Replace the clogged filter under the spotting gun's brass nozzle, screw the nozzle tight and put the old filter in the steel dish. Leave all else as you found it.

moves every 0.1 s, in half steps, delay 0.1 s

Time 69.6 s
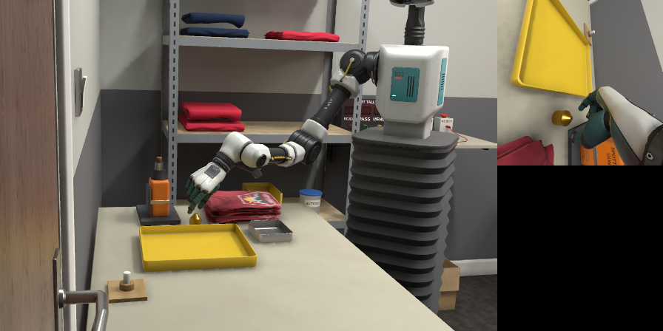C511 R465611662457588519459500409027t515518624i515576626m507544574r490540565l478539560e549577732

R462408525
R454410531502496501500
R449416533502496501500
R444416536499496502500
R443422538499496502500
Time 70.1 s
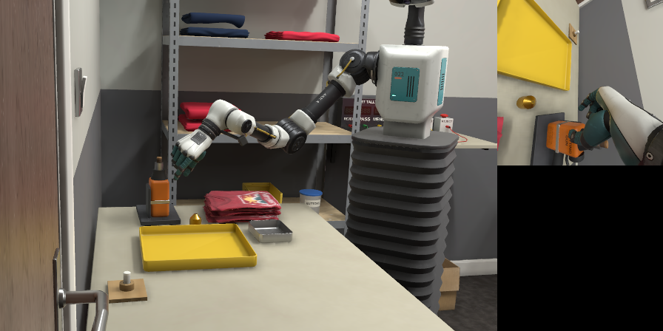C511 R453590669455587518462500407027t515518624i515576626m507544574r490540566l478539560e538570736

R443430538
R447442535501498502500
R456462529501496502500
R469482522
R486492513
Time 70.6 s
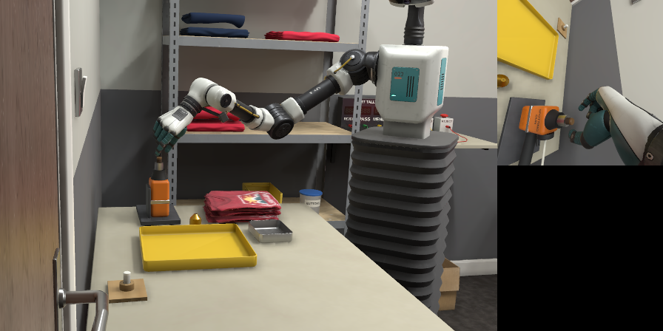C511 R437576679453587517466500406027t515518624i515576626m507544574r490540566l478539560e526557740

R499496504
hold
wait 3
R501496502
R499496502
hold
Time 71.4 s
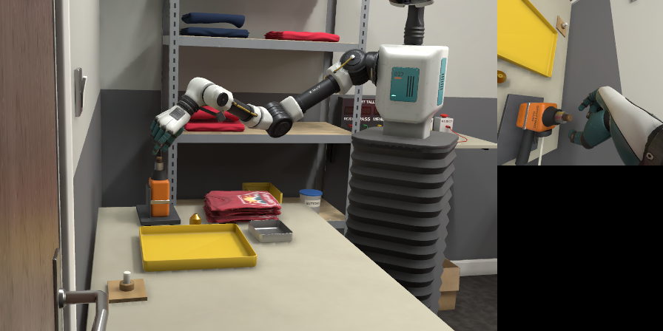C511 R436576679453587518465500406027t515518624i515576626m507544574r490540566l478539560e526557740

hold
R504498499t500501500i500498500
R504510499t500505500i500494500
R502522499
R502526499t500504500i500495500
R504522499t500501500i500498500
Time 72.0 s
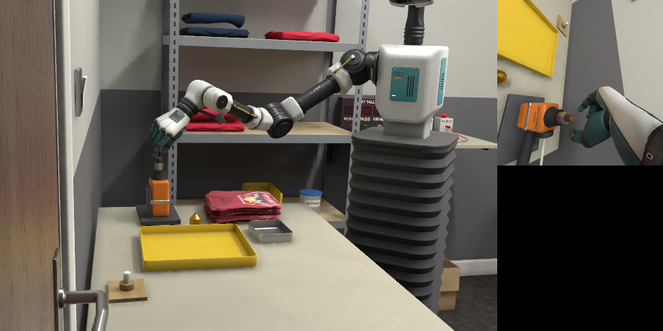C511 R436580679453587518465500406021t515522624i515571626m507544574r490540566l478539560e527558739

R504510501t500505499i501493499m500500499r500500499l500500499
Rt500502500i500499500m499500500r500499500l501500500
Rt500505499i500495499m500500499r500500499l501500499
R504496501t500499500i500503500m500500501r500500501l501500500
Rt500504500i500495500
Rt499509501i500492501
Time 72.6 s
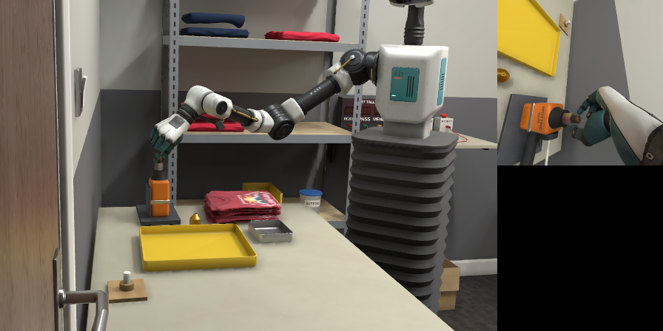C511 R436582679453587518465500406013t515526624i515566625m506544574r490540565l479539559e527559740

hold
Rt500503500i500496499m500500499r500500499
Rt501507498i501492497m500500497r500500498l500500498
Rt502512496i502488495r500500497
Rm500500497r500500497l500500497
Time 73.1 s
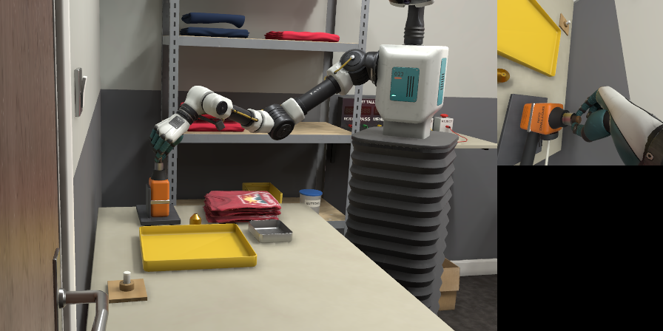C511 R436582679453587517465500406004t515532624i516559625m506544573r490540565l479539559e527559740

Ri502490497m500500497r500500497
Rt501511497m500500497r500500497l501500498
Rm500500497r500500497l501501498
Rm500500497r500500497l501501498
R504492501m500500497l500500498
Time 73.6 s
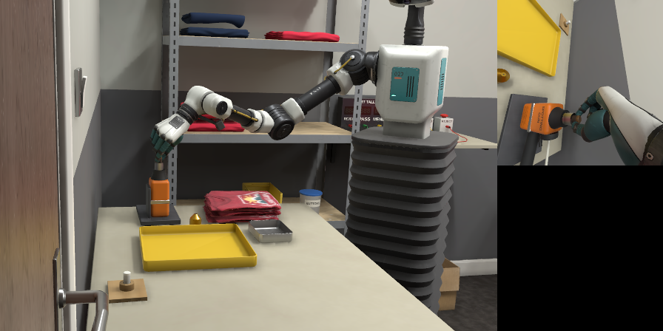C511 R436582679453587517465500406003t515533624i516559625m507544569r490540561l479540555e527559740

R504472501m500500497r500501497l500500498
R509454498500498500500
R536462489500488500500m500500497l500501498
R569482482500478500500
R590504478500472500500m500501498r499501499
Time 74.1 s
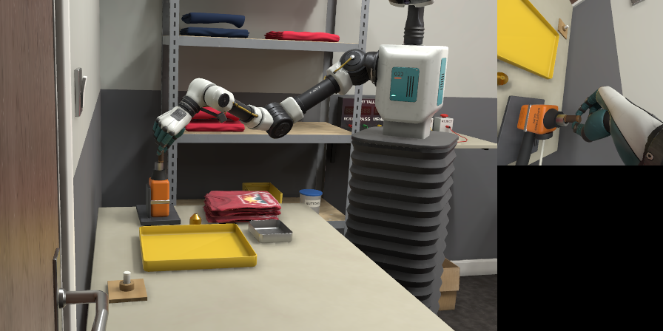C511 R439576677453587516469500405003t515534624i516559625m507544565r490541557l479540552e526558741

R597518473500468500500
R602530471499468498500
R600534470499468498500r500502499l500501499
R602536471501466498500
R599536472500466500500
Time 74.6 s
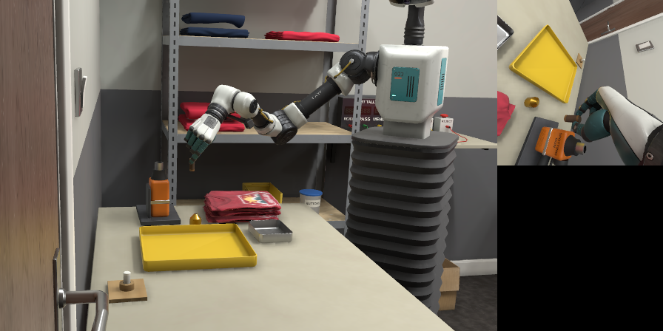C511 R465582670450587501497500400003t515534624i516559625m507545563r490542556l478541551e532566753

R597538471498466499500
R597540471499466498500
R596540471501468498500
R596542471500468500500
R596544471500466500500
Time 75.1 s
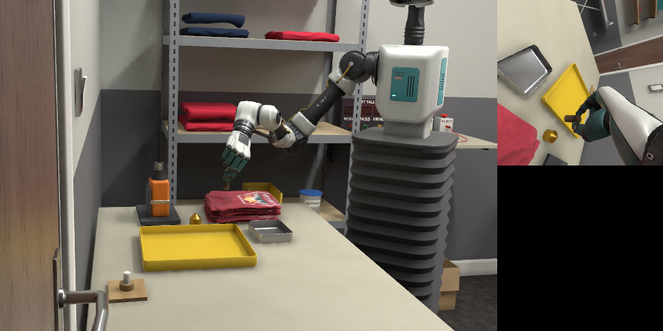C511 R491593662452587486528500404003t515534624i516559625m507545563r490543556l478542550e542576755

R593544474501466498500
R586544475501468498500
R577544478500472500500
R561540482500476500500
R543534487501482498500
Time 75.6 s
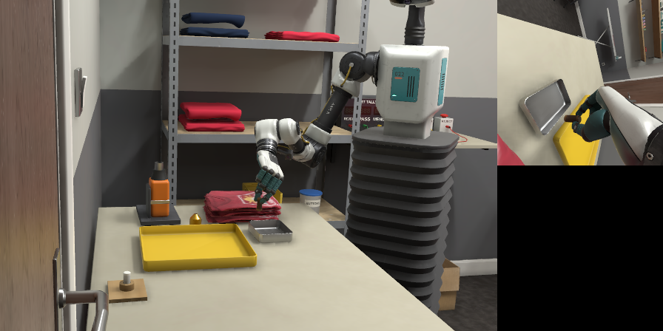C511 R515606654458587472556500417003t515534624i516559625m507545563r490543556l478542550e559586751

R521520493t502510497
R506504500500498500500
hold
R502496501
hold
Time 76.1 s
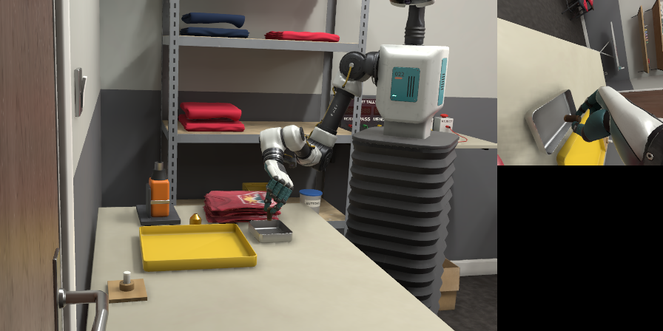C511 R521611652461587469562500422003t515534624i516559625m507545563r490543556l478542550e563587749

hold
R501498498
hold
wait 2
R513508497
R524520496
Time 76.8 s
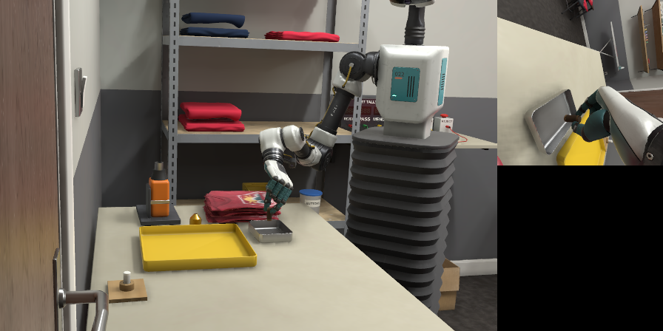C511 R521611652461587469562500422003t515534624i516559625m507545563r490543556l478542550e563587749

R519528497
R507528498
R502528499
R502528501
R502516501
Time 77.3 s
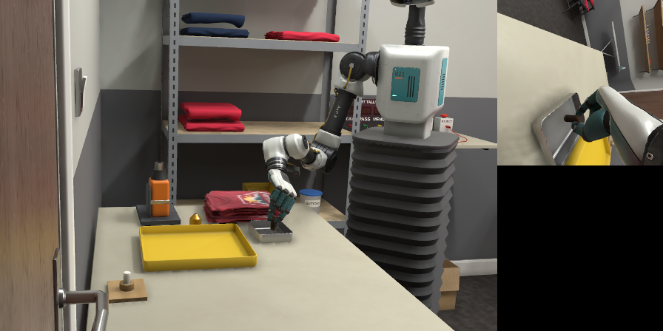C511 R524620651461587469562500422003t516534624i516559625m507545563r490543556l478542550e568589748

hold
hold
Rt502508498i501492498
Rt500503499i500497499
Rt500499500i500501500
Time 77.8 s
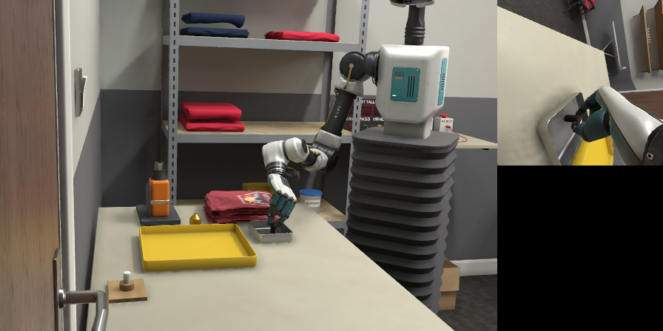C511 R524621651461587469562500422004t516534624i516559626m507545563r490543556l478542550e569589748

Rt500497500i500503500
Rt500495500i500505500
Rt499491500i499509500m500498503r500498504l500498504
Rt499493500i499507500m500497505l500499503
Rt500496500m500499509r500498507l501498506
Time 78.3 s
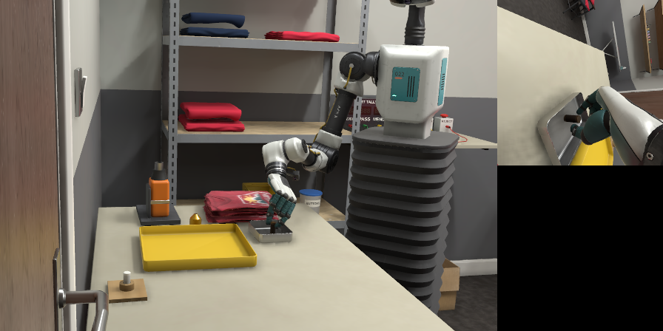C511 R524621651461587469562500422016t515525624i515568626m507543565r490541559l478540553e569589748

Rm500500506r500500504l500499502
Rm499501506r500500504l500500502
Rm499500502r500500502l500500502
Rm500500502r500500502
R502494501r500500502
